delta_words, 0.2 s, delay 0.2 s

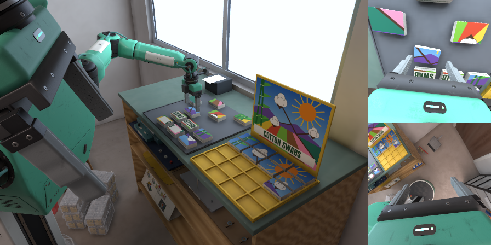R -95 153 226, 37 92 13, 15 8 -98, 110. L 12 610 1183, 1 100 1, 47 0 -88, 90. Base. Camera 673, -2 51 86, 100 5 0

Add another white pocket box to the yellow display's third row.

R right 1 tipaway 0 L left 4 down 1 away 8 tipaway 0 B500500500
